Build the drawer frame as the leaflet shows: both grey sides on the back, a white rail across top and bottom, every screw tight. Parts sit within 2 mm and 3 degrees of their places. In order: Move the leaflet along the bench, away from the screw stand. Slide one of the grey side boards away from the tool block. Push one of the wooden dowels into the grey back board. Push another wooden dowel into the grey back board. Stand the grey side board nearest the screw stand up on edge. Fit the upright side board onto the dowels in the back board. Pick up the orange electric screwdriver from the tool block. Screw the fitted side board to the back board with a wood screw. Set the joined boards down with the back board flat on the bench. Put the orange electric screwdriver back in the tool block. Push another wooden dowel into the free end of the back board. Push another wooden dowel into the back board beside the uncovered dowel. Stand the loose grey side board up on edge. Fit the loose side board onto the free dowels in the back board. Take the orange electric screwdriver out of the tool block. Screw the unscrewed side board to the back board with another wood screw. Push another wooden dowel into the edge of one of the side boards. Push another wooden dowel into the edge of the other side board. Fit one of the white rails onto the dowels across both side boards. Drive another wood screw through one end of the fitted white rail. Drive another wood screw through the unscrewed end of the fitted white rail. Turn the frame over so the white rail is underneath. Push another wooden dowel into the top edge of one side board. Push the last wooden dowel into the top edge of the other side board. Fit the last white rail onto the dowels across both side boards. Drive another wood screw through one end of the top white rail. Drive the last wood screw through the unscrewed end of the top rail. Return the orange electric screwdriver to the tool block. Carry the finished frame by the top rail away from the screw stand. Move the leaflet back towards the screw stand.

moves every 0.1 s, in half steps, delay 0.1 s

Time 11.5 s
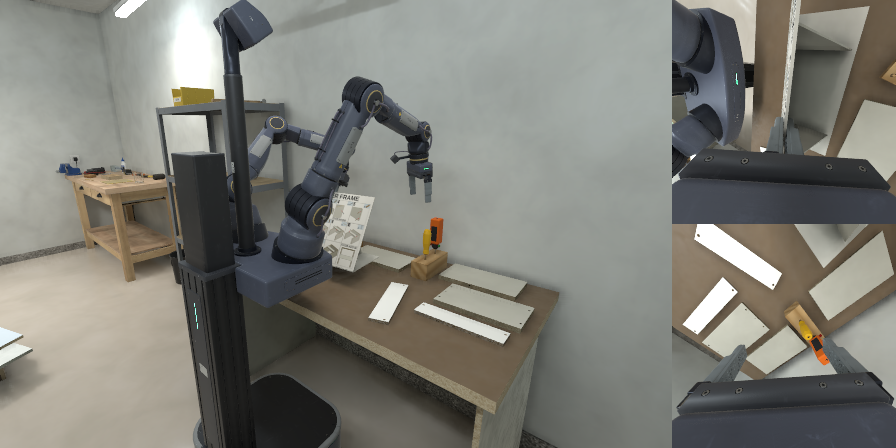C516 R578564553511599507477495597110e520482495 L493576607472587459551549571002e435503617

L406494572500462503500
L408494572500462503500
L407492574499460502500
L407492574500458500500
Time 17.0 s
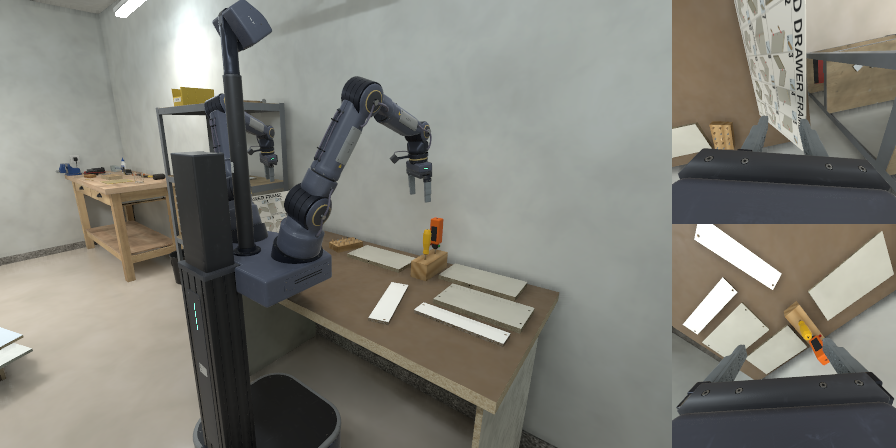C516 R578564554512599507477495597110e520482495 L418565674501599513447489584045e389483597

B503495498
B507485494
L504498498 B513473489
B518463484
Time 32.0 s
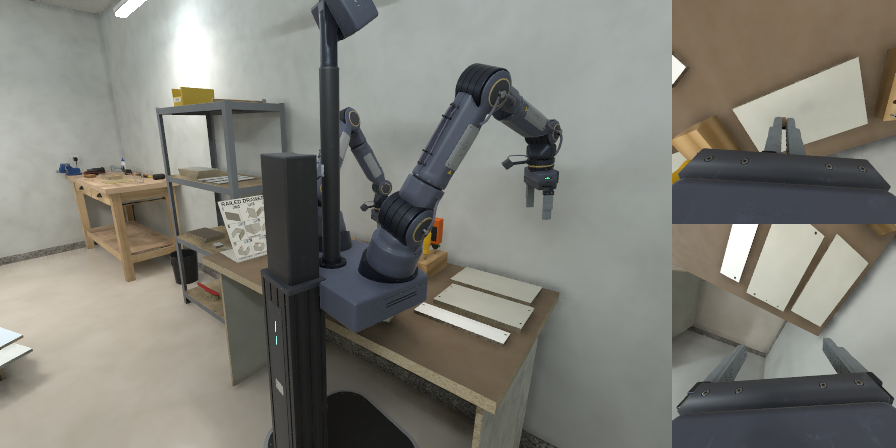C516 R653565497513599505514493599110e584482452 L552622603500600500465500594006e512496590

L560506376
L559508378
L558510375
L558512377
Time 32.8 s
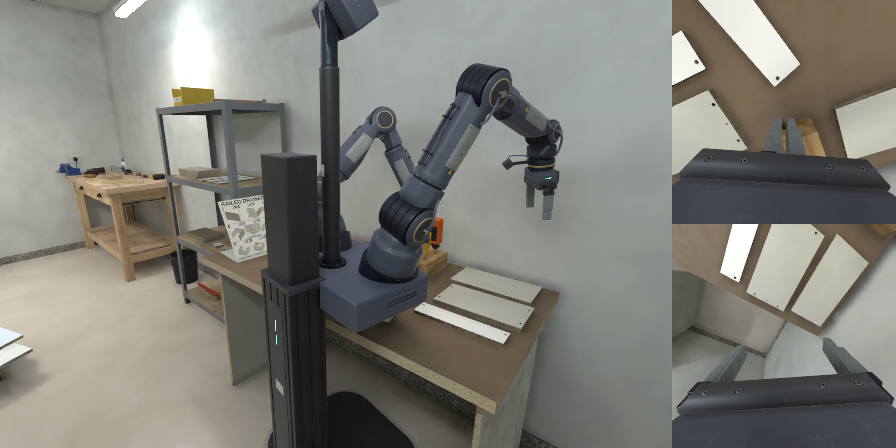C516 R653565496513599505514493599110e584482452 L578627552500600501465499594006e542499561

L553540388
L549544397
L539538419
L525528445
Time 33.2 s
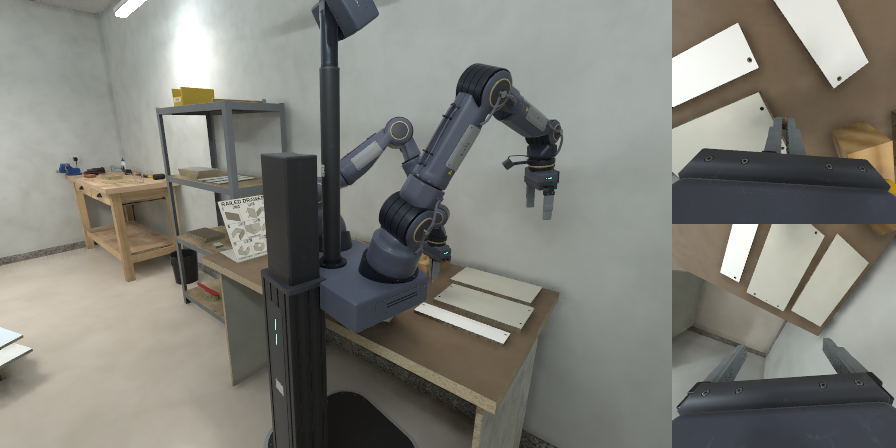C516 R653565496513599505514493599110e584482452 L590635528500600501465499594006e554508544

L511512474
L501502492500500500500
hold
hold
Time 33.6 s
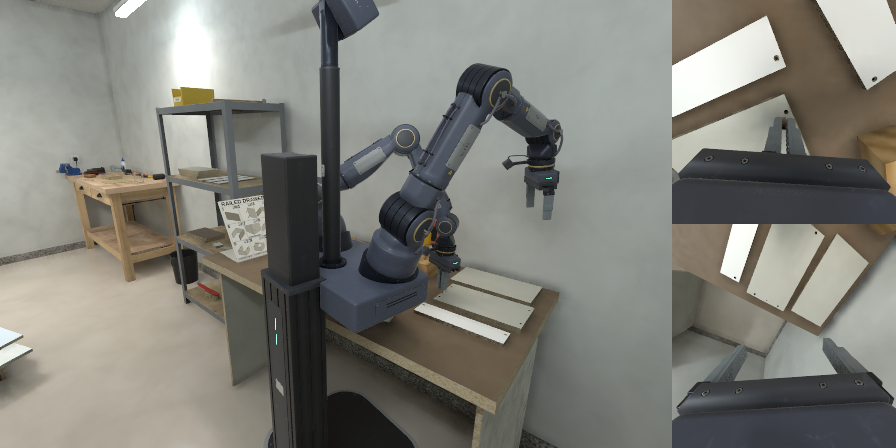C516 R653565496513599505514493599110e584482452 L594639521500600500465500594006e558513539

hold
hold
L498498504
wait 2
L497500501
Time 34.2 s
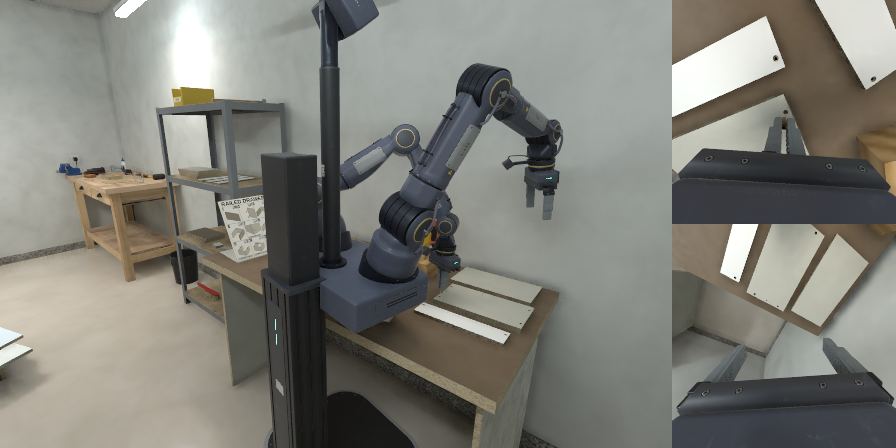C516 R653565496513599505514493599110e584482452 L594639521500600500465499594006e558513539

hold
hold
L497498501
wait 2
L491508500
L487520499
L487526499
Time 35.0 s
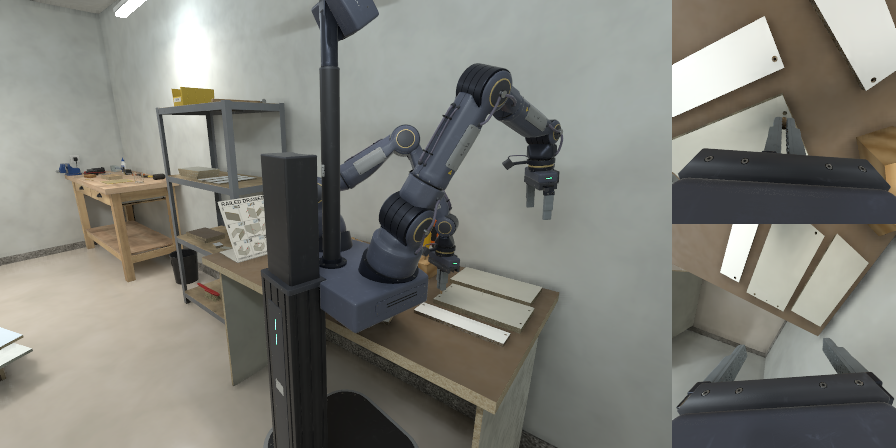C516 R653565496513599505514493599110e584482452 L593640521500600500465499594006e558513539

L493524501
L495524502
L495526502
L495522502
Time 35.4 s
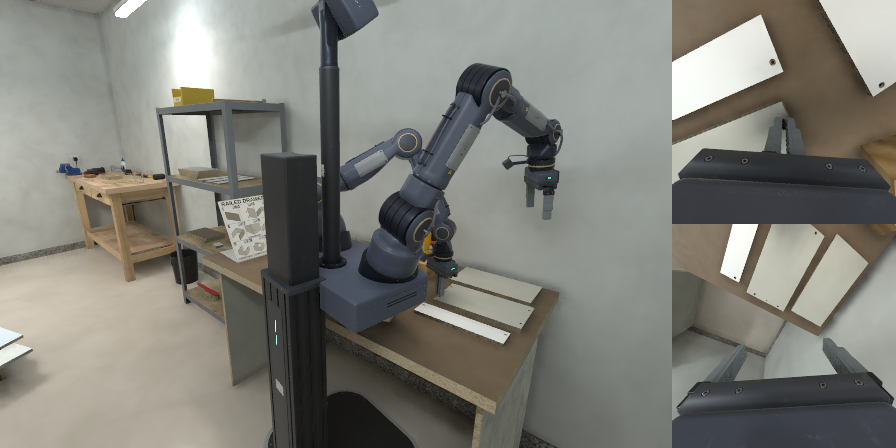C516 R653565496513599505514493599110e584481452 L592644521500600500465500594006e559516537

hold
hold
L496506500
L496500500499500502516
L497498501
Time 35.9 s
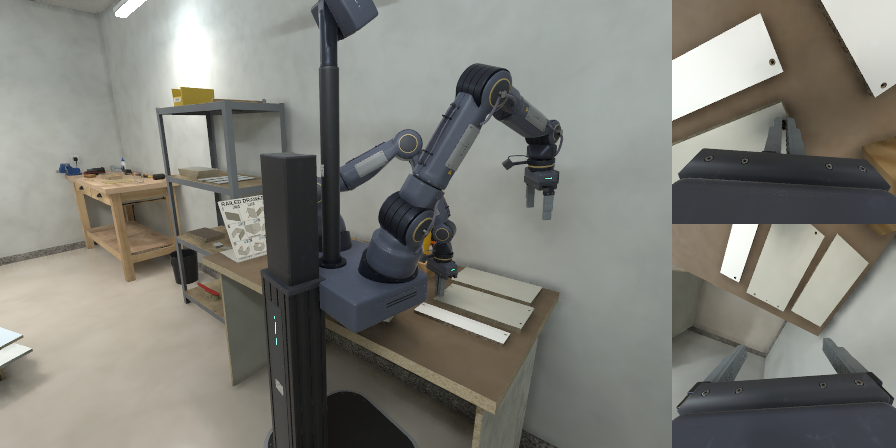C516 R653565496513599505514493599110e584482452 L592645521500600500465500594006e560517537

hold
hold
hold
hold
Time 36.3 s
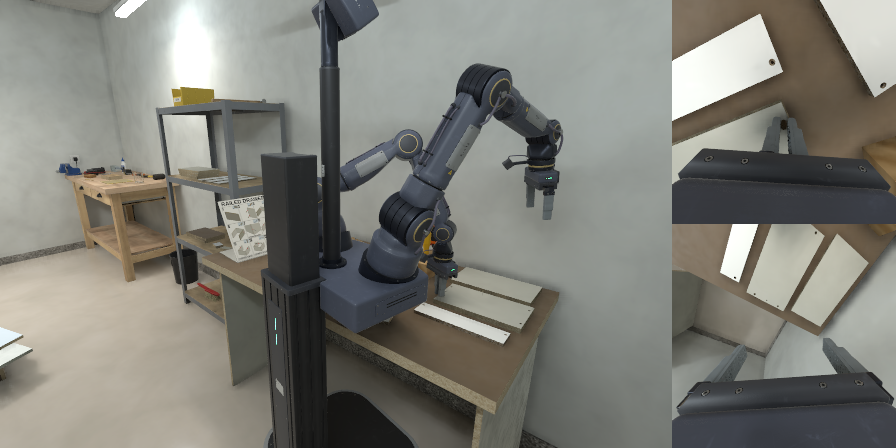C516 R653565496513599505514493599110e584482452 L592645521499600500465500594017e560517538

L497494501
L497472501
L493446506
L476438533
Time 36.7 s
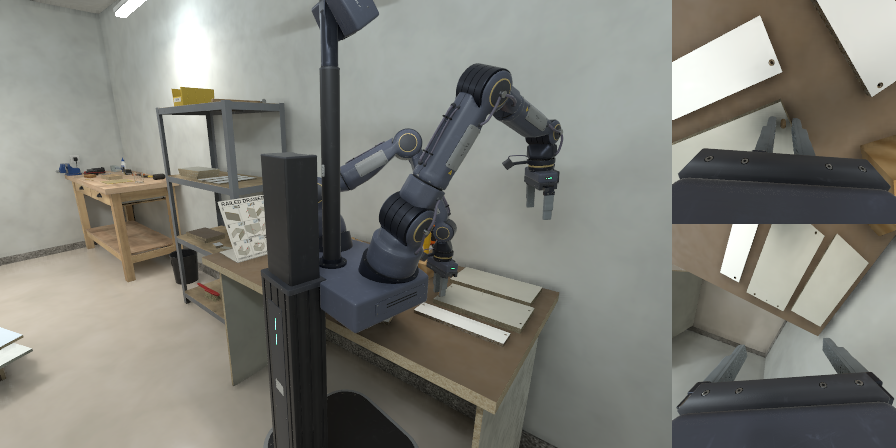C516 R653565496513599505514493599110e584482452 L592643521499600500465500594022e559515538

L456442568
L441454596
L435466605
L429476613
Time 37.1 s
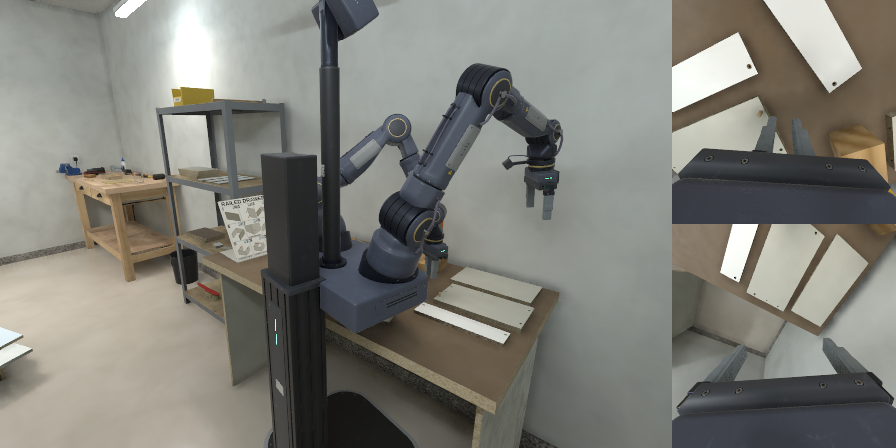C516 R653565496513599505514493599110e584482452 L584631533500600500465500594022e550503548

L429482615
L429486613
L429490613e439486582
L429492613e434490582
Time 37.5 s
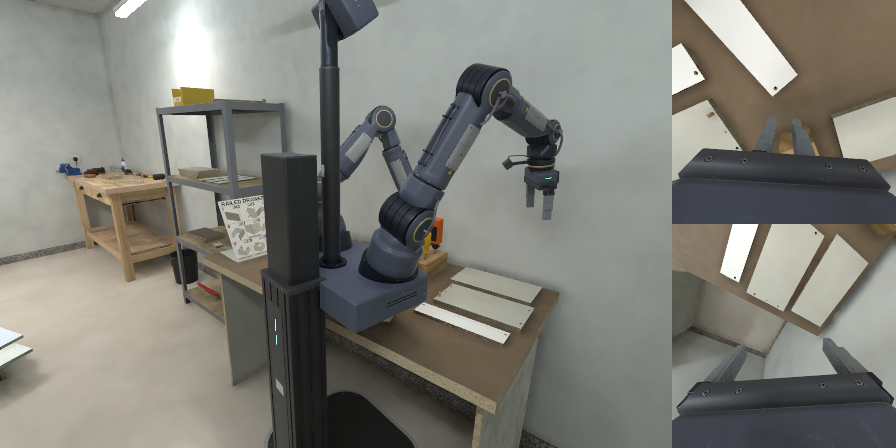C516 R653565496512599505514493599110e584482452 L570627557500600500465500594022e538497564

L427494614
L429494613
L429498615
L429500613
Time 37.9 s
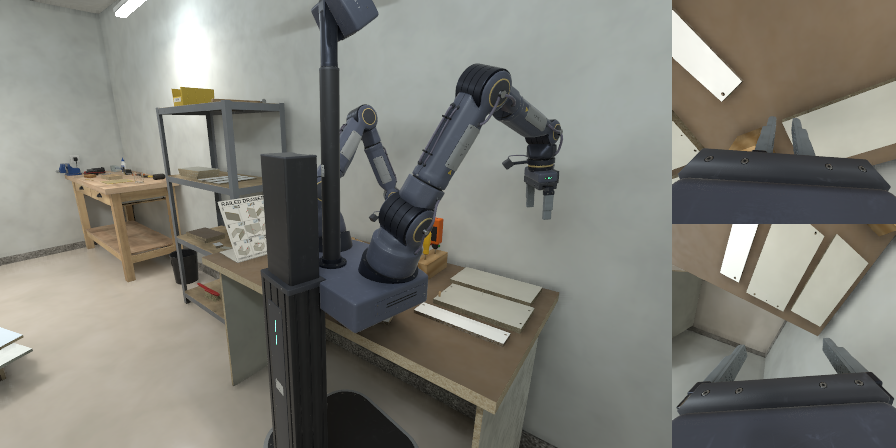C516 R653565497513599505514493599110e584482452 L555626581500600500465500594022e523495581

L430502611
L430502611
L430504611
L429508615
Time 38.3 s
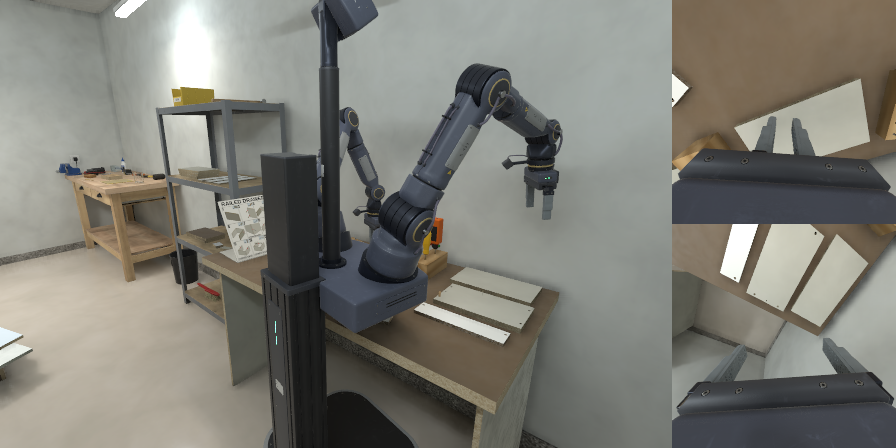C516 R653565497513599505514493599110e584482452 L540626604499600500465500594022e508497593

L430512611
L429516613
L430518611
L432522608
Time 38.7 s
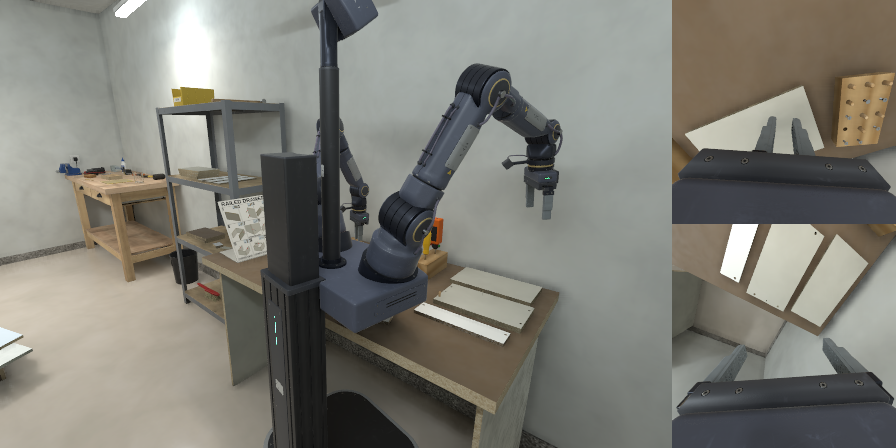C516 R653565497513599505514493599110e584482452 L525628628499600500465500594022e494503602

L439524596
L454522573
L469514550
L483506523
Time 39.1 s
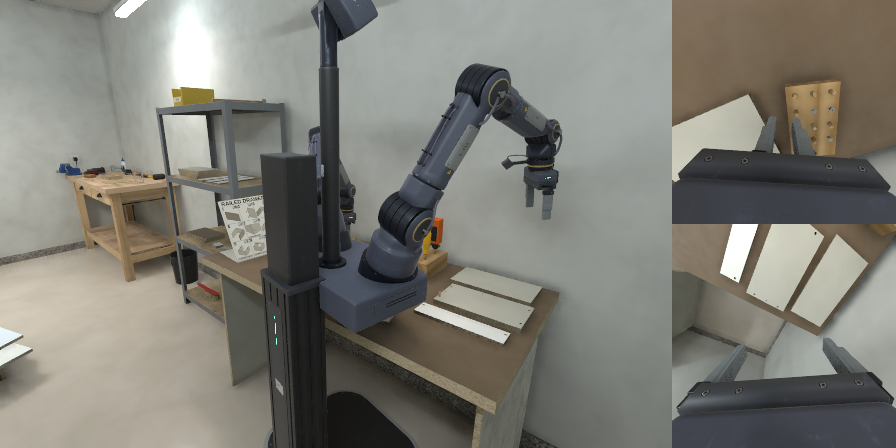C516 R653565497513599505514493599110e584482452 L512634649500600499465500594022e486512609

L494500508
hold
L501498498
hold
hold
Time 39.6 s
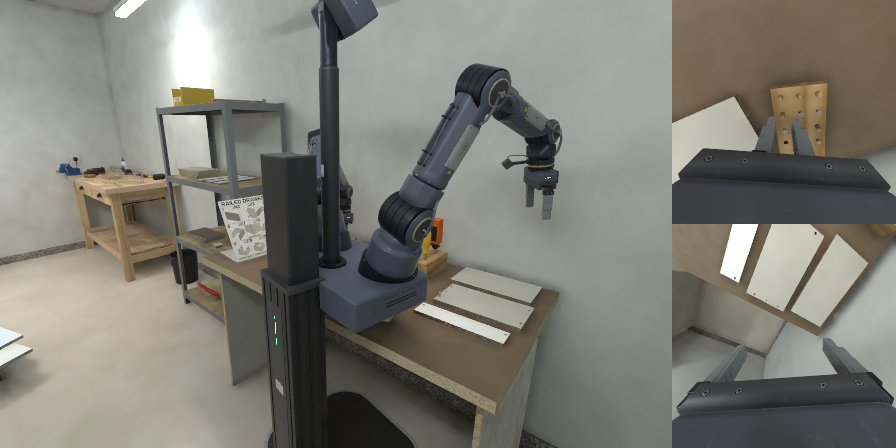C516 R653565497513599505514493599110e584482452 L510635652499600500465500594022e485514610

L500498496
L501498494
hold
hold
hold
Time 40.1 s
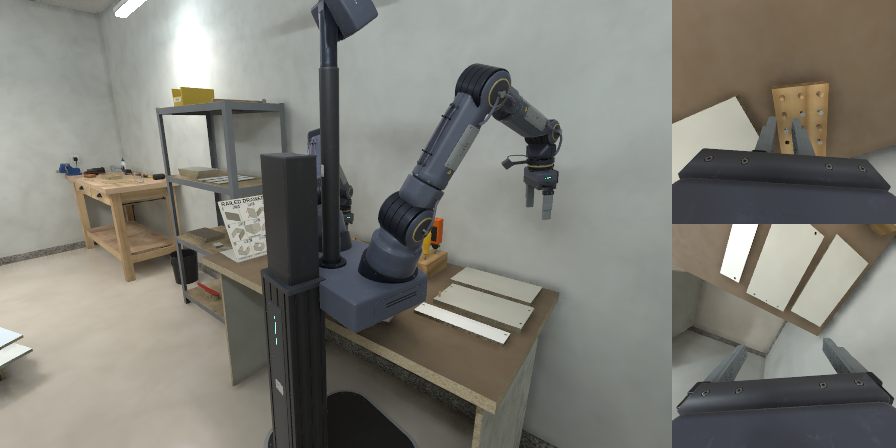C516 R653565497513599505514493599110e584482452 L510634651499600500465500594022e485514610

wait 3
L500516500
L500534500501500498500
L499540497
L498530499
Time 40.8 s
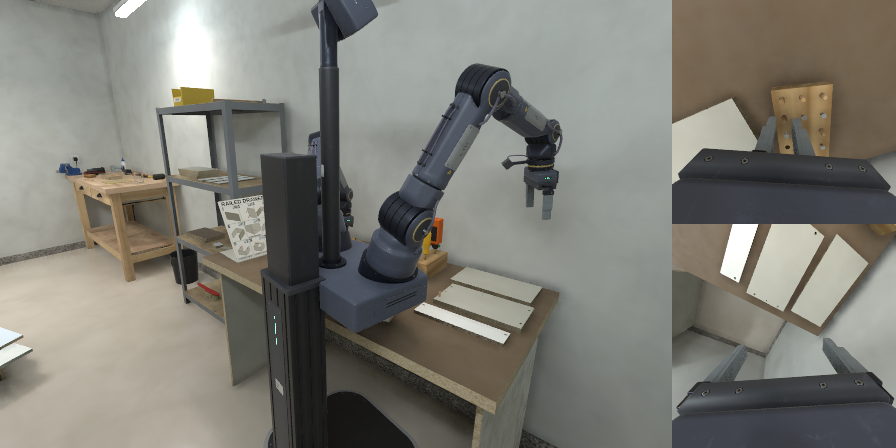C516 R653565497513599505514493599110e584482452 L511639652500600500465500594022e486517612

L498516499
hold
hold
L501498498500500500478
L501498498
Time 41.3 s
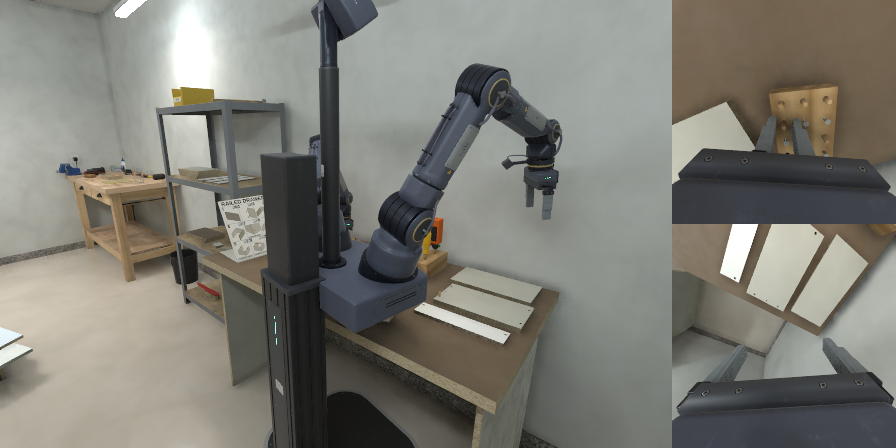C516 R653565497513599505514493599110e584482452 L510643652500600500465500594022e486520613

hold
hold
hold
hold
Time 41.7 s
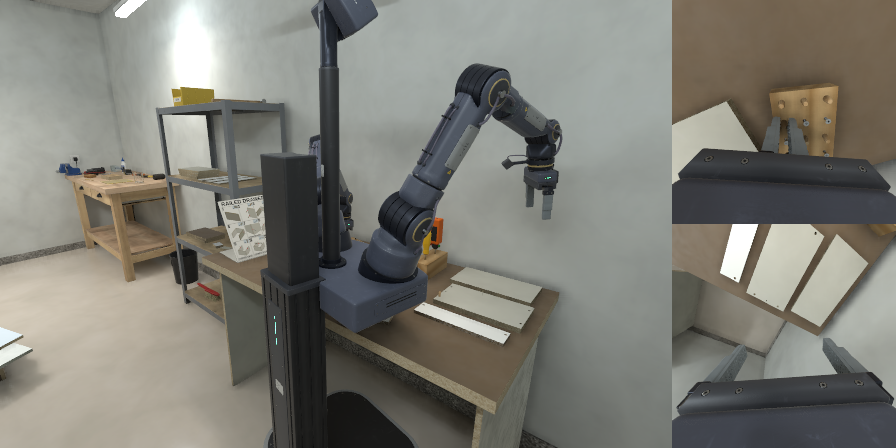C516 R653565497513599505514493599110e584482452 L511643652500600500465500594007e486520613

hold
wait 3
L499472497
L500442496
L512420483500504500500
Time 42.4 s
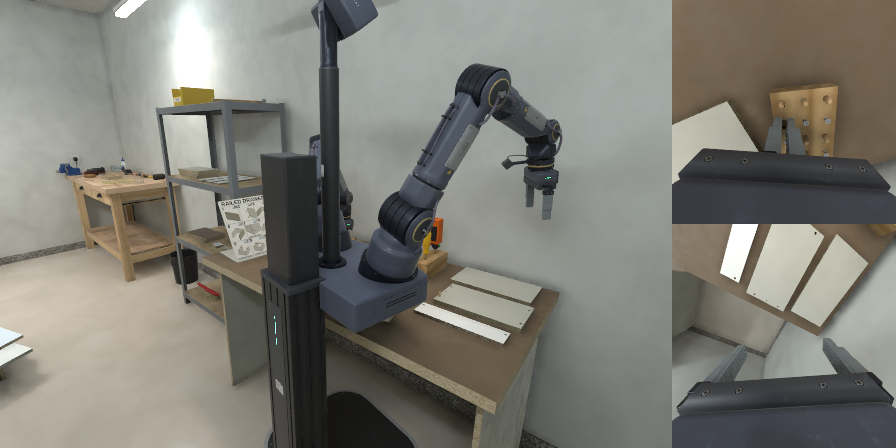C516 R653565497513599505514493599110e584482452 L510641652500600500465500594006e486518613

L529416465500508500500
L548420443500512500500e504438458
L565426424500516500500
L575438411500518500500
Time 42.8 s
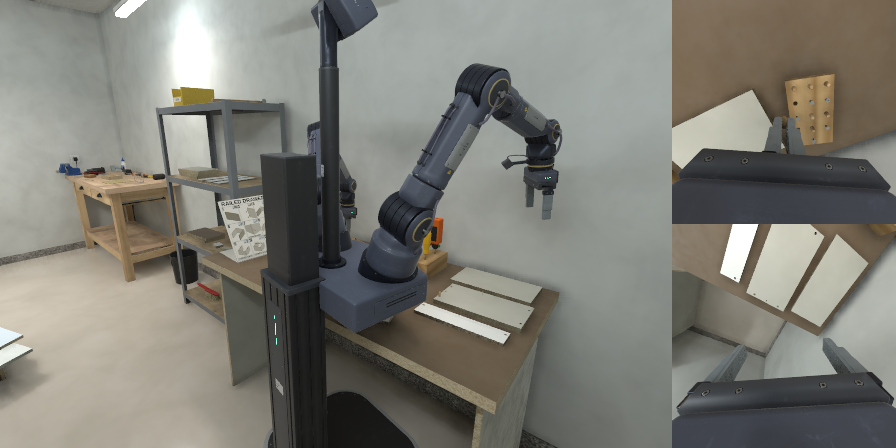C516 R653565497513599505514493599110e584482452 L516624645500600501470500595006e485506605

L579450406498518499500
L580462405498518499500
L581470403500518500500
L581478403499518502500
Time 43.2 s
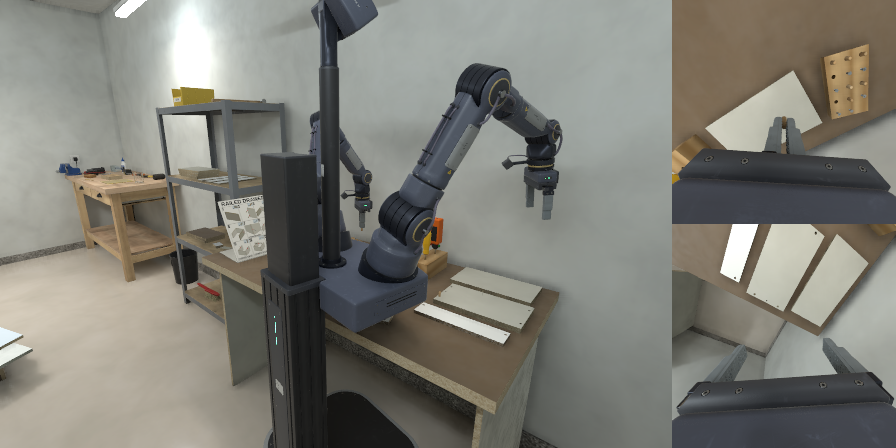C516 R653565497513599505514493599110e584482452 L533613626500600500483500598006e491496596

L584482402500518500500
L585488398498518499500
L581494403498518499500
L582500401500518500500
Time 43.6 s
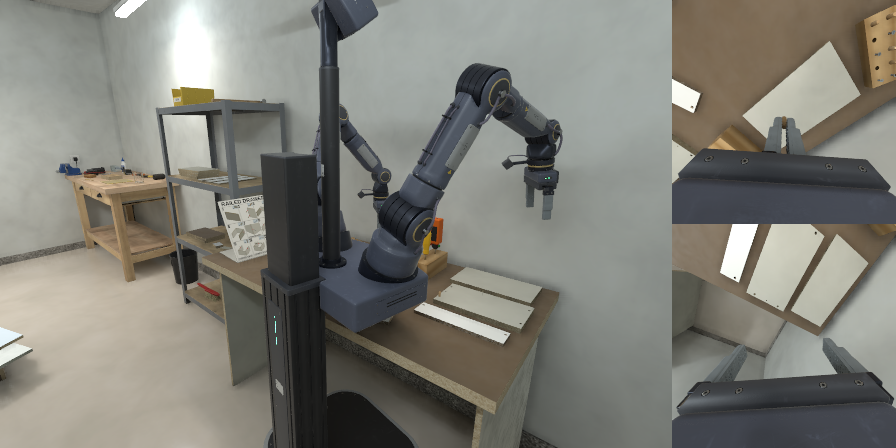C516 R653565497513599505514493599110e584482452 L551610606500600500496500600006e501493590

L585504400500518500500e570514486
L583510404500518500500
L584516402498518499500
L584522402498518499500
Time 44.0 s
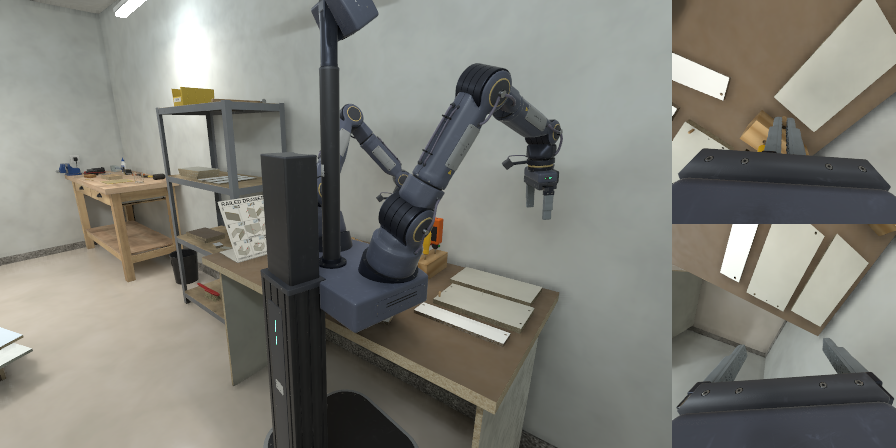C516 R653565497513599505514493599110e584482452 L569611585499600500509500600006e515495587

L581528403501518498500
L578536406501518498500
L576542409500518500500
L576552409498518499500
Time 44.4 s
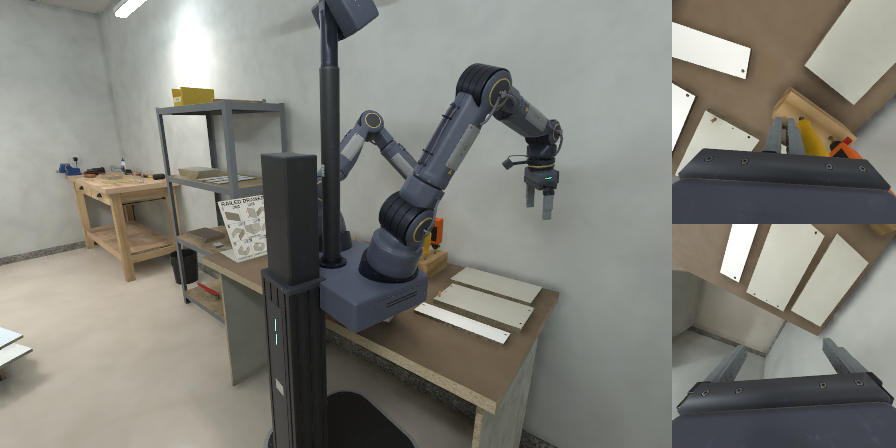C516 R653565496513599505514493599110e584482452 L587617565499600501522500598006e534502579

L572562414499518497500
L566570422499518497500
L557568431501516498500
L543556449500514500500
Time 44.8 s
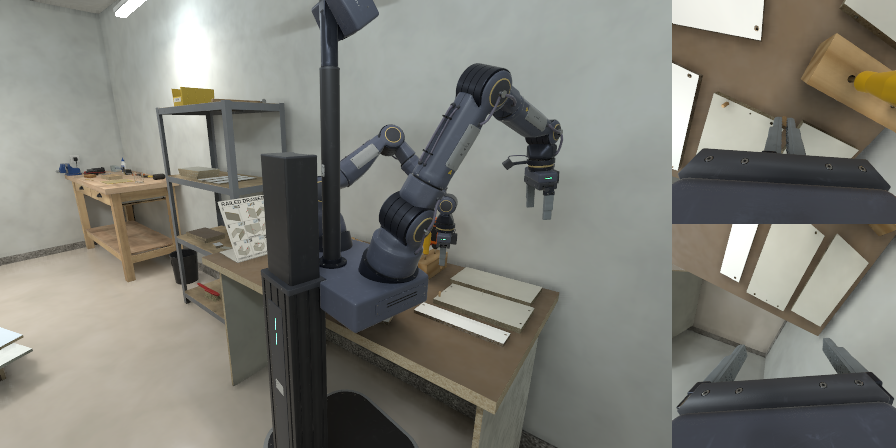C516 R653565496513599505514493599110e584481452 L603630547499600500535500594006e552516569

L528540467
L513518486499504497500
L502504496
hold
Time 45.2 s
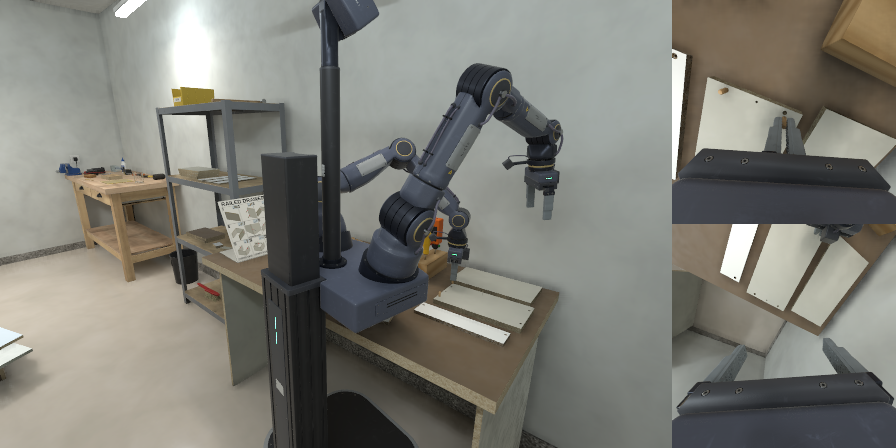C516 R653565496513599505514493599110e584481452 L610639539499600500541500591006e560525563

hold
hold
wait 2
L497498503
hold
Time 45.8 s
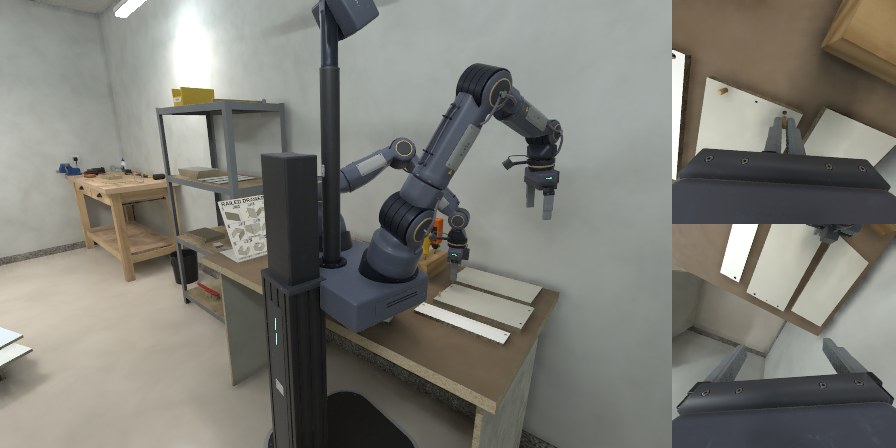C516 R653565496513599505514493599110e584482452 L610639539500600500541500591006e559525563

hold
hold
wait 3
L495510502
L493522501
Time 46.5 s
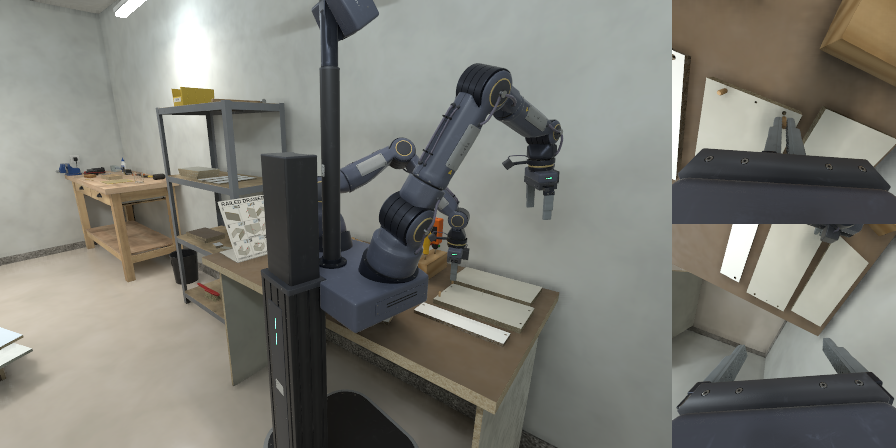C516 R653565496513599505514493599110e584482452 L610639539500600500541500591006e559525564

L493526501
L495524502e506522505
L495524502
L494526499
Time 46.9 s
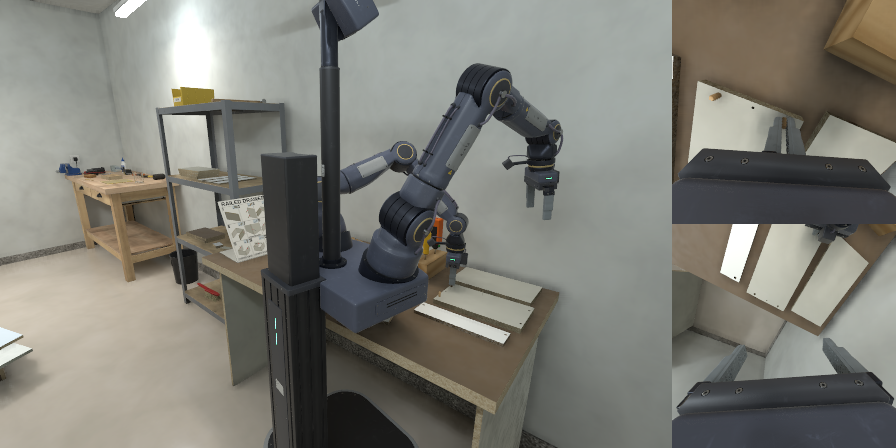C516 R653565496513599505514493599110e584482452 L609644539500600500541500591006e560528564

L494524499
hold
hold
L496508500
L496500500499500502516
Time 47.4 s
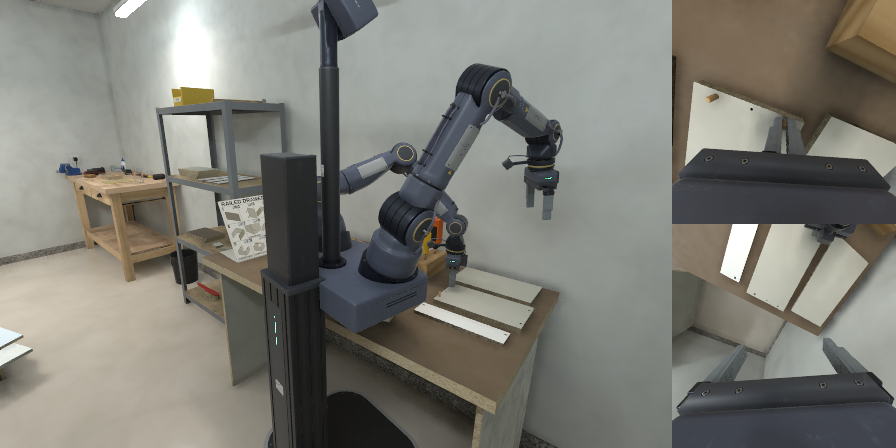C516 R653565496513599505514493599110e584482452 L609645539500600500541500591006e561530564

L497498501
hold
hold
hold
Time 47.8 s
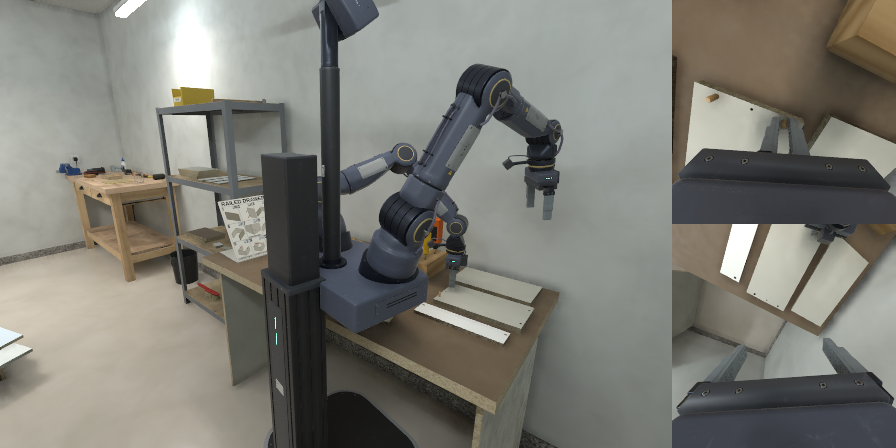C516 R653565496513599505514493599110e584482452 L609645540500600500541500591020e561530564

hold
L498494499
L498474499
L498450499
L498424499
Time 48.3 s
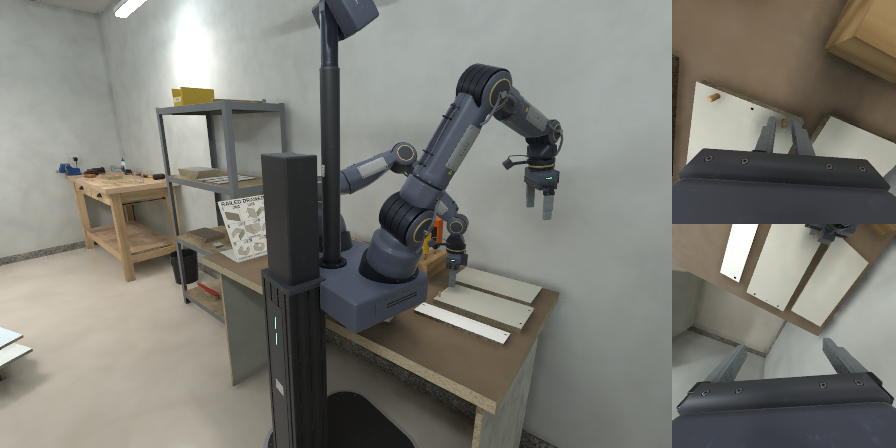C516 R653565496513599505514493599110e584482452 L609643540499600500541500591022e560528564

L497408501
L497396501
L498396499
L498422499
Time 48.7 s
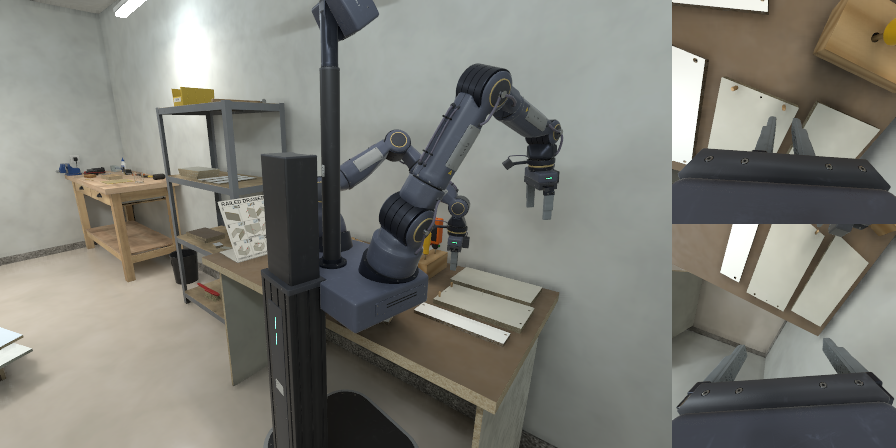C516 R653565496513599505514493599110e584482452 L609625540500600500541500591022e554516565

L497446501
L497472501
hold
hold
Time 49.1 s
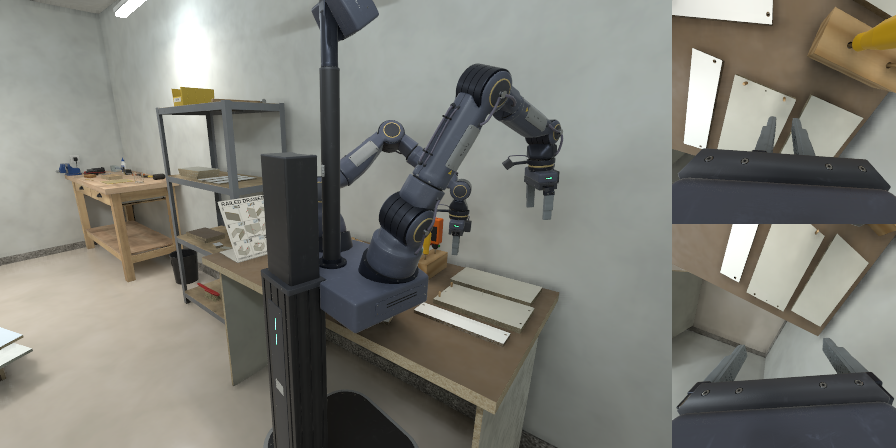C516 R653565496513599505514493599110e584482452 L609613539500600500541500591022e550510566

hold
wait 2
B494505504
B485513510
B473522517
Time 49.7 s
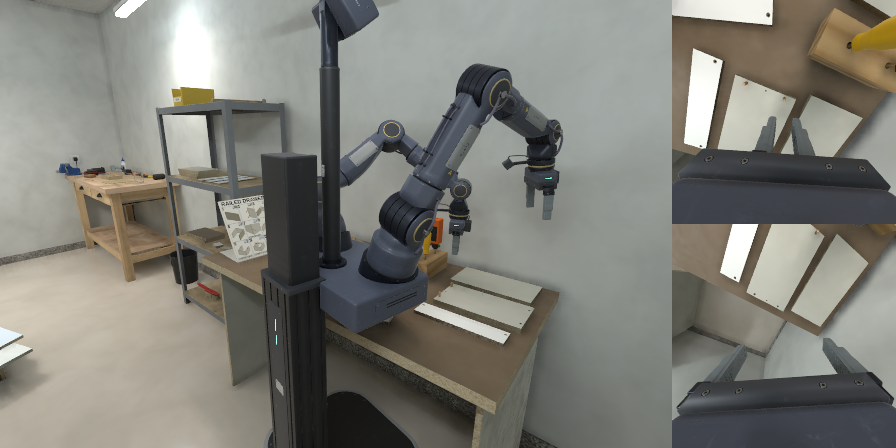C516 R653565497512599505514493599110e583482452 L609613540499600500541501591022e549510566

B465530523
B458535528
B454538530
B451539531
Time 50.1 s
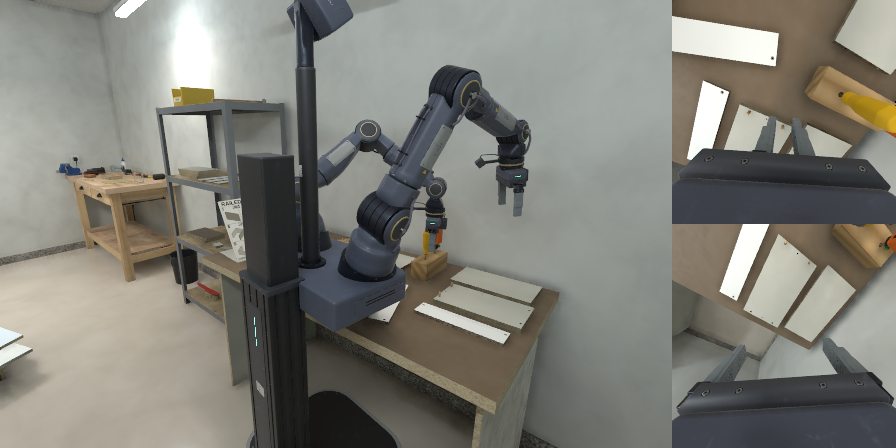C516 R633564507512599506507493599110e566481458 L586612547500600500535500594022e525510570

B452539531
B458535528
L500500500 B466529523
B475521517
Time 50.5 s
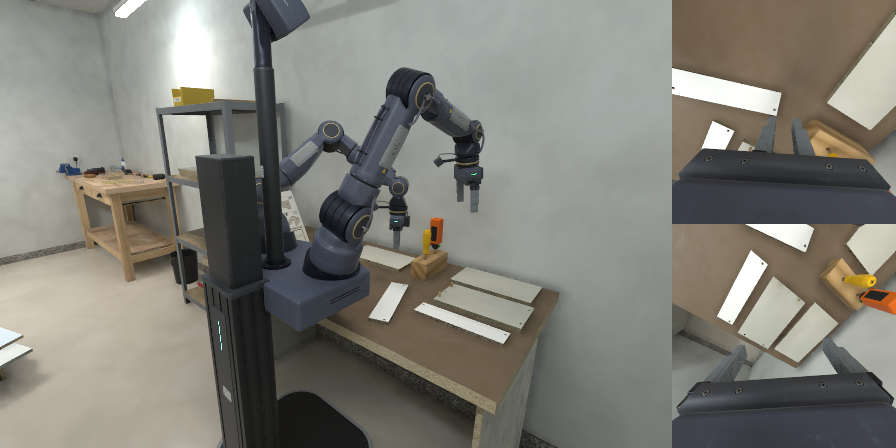C516 R605564519512599507499493600110e544482464 L555612555500600500527500596022e493510572

B485512510
hold
hold
hold
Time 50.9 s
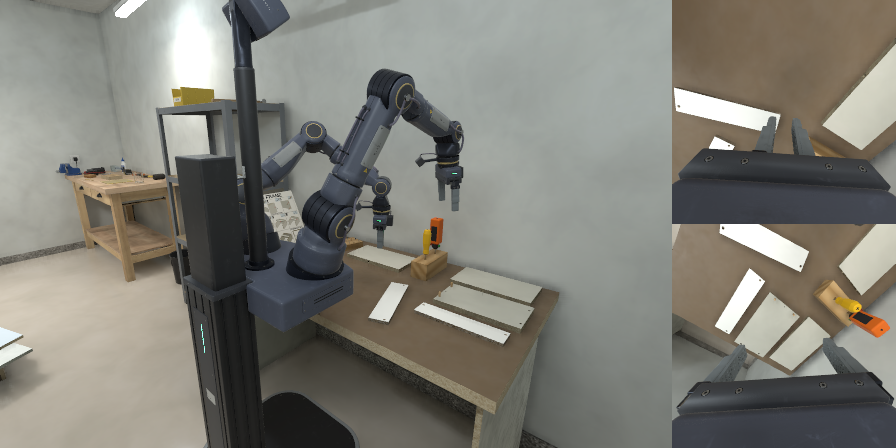C516 R594565523512599507495493600110e536482466 L543613557500600500523500597022e481510572

hold
hold
hold
hold
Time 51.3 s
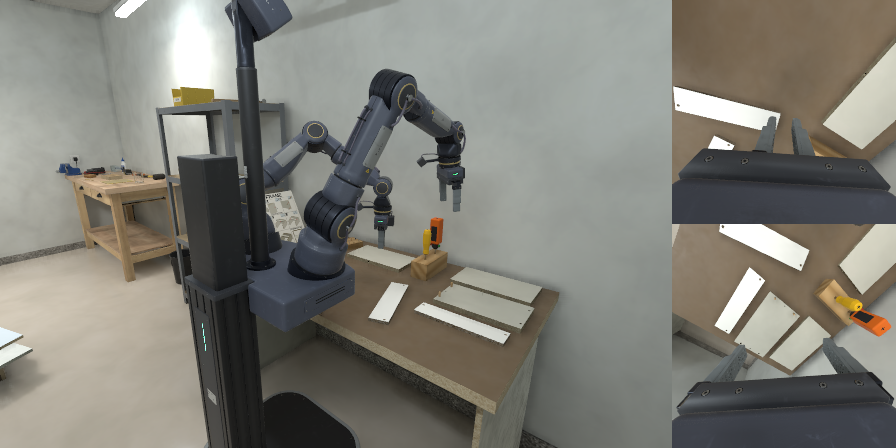C516 R595565523511599507495493600110e536482466 L544613557499600500523500597022e481510572

hold
R490498528501496498500 L496506524501492496540
R485496560503490495500 L494512550501482488540
R478496594505484493500 L493520583501474484540
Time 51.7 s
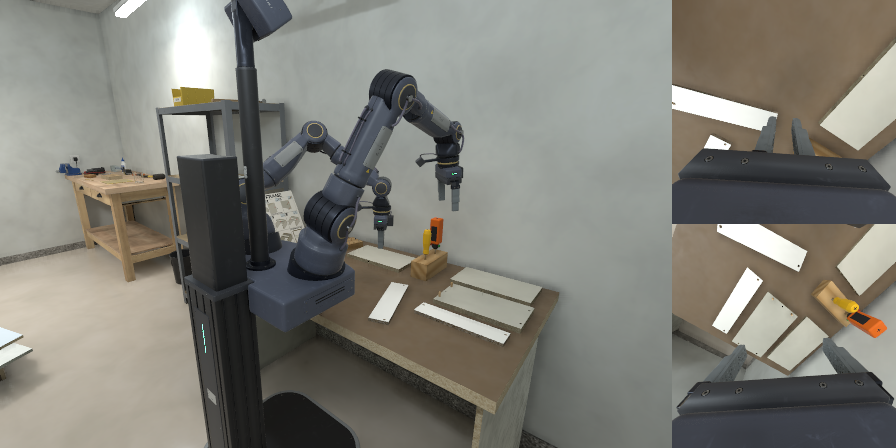C516 R594565527512599508493492599110e536482467 L544614560501600500520500598022e480510572

R473496618506480492500 L493526605502466480540
R471496629505478489500 L492530616503462475540
R471496629506478487500 L492530616501460474540
R469496632508478489500 L491530618501460474540
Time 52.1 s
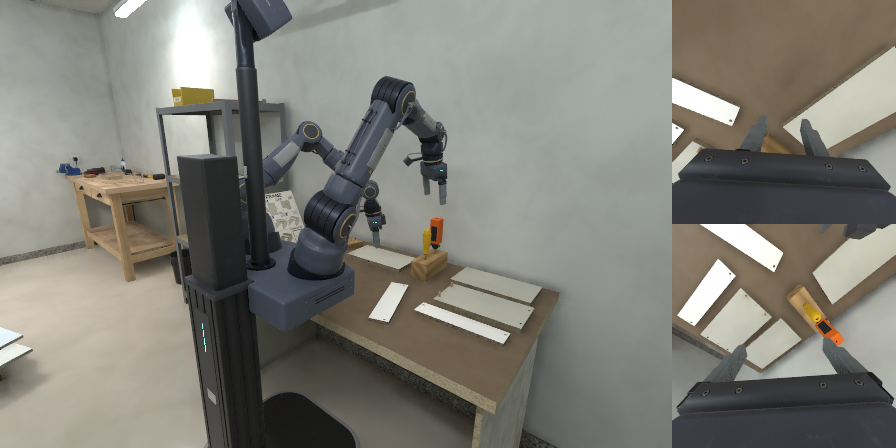C516 R589564551517598514478490597110e538484478 L543620582517599504495497600055e474510580

R469496635507478490500 L491530621498460474540
R469496635507476490500 L493530622497462473533
R470498633509476491500 L491530621497462473500
R473498630510478490500 L492528616497462473500
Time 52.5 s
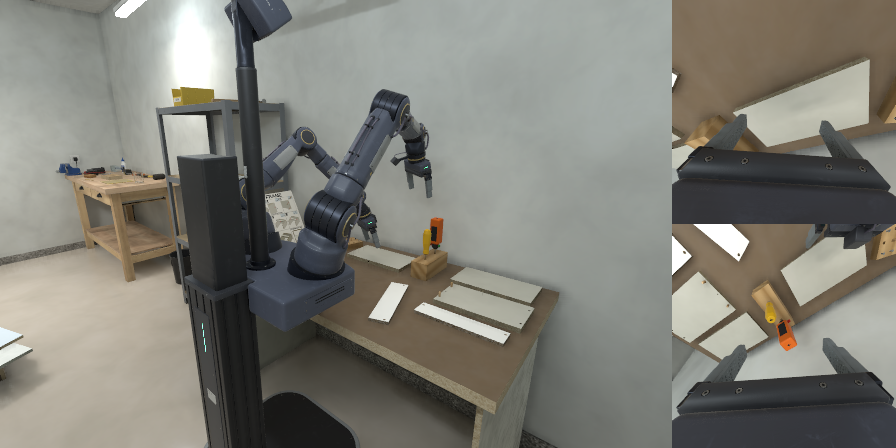C516 R583564580520595522461487591110e539490495 L541626608533594509466503594109e468515590

R473502623510478490500 L493526615495464472500
R477536599510478490500 L493526615492464473500
R486578561510478492500 L492524602493468475500
R494610530512478494500 L494518579495476479500
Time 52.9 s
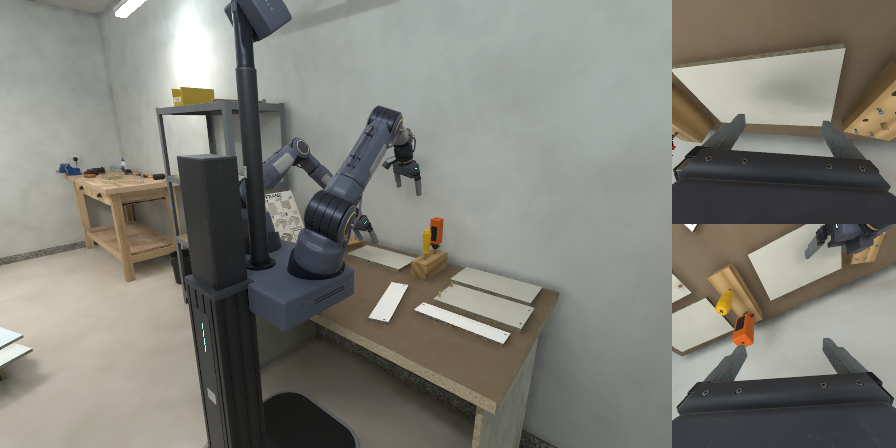C516 R578569604522592531446485583110e538500511 L539633633547587516444516581109e460525601

R500622507513480495500 L496510551498484486500
R501632498512480494500 L498504523
R500634497512480494500 L501500506
R498630499511480495500
